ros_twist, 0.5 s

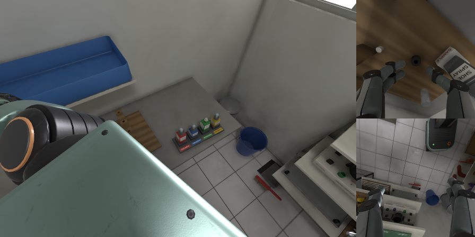R 375 -403 368, 0 0 -100, 0 100 0, 126, tips 0 -75 146, 12 74 147, -12 74 147. L 137 565 81, -4 14 -99, -97 -23 1, 44, tips 0 31 145, 12 -29 146, -12 -30 146. Base. Head 40 55. Camera 107 47 875, 44 37 -82, 64 -77 0

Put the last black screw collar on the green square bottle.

right_twist: {linear: {x: -0.001, y: 0.000, z: 0.000}, angular: {x: 0.00, y: 0.00, z: 0.00}}
right_gripper: {position: 0.126}
right_thumb: {thumb_x: 0.000, thumb_y: 0.000, thumb_z: 0.000}
right_index: {index_x: 0.000, index_y: 0.000, index_z: 0.000}
right_middle: {middle_x: 0.000, middle_y: 0.000, middle_z: 0.000}
left_twist: {linear: {x: -0.011, y: 0.022, z: -0.043}, angular: {x: -0.21, y: -0.13, z: 0.09}}
left_gripper: {position: 0.044}
left_thumb: {thumb_x: 0.000, thumb_y: 0.000, thumb_z: 0.000}
left_index: {index_x: 0.000, index_y: 0.000, index_z: 0.000}
left_middle: {middle_x: 0.000, middle_y: 0.000, middle_z: 0.000}
cmd_vel: {linear: {x: 0.000, y: 0.000}, angular: {z: 0.000}}
head: {pan: 0.00, tilt: 0.00}
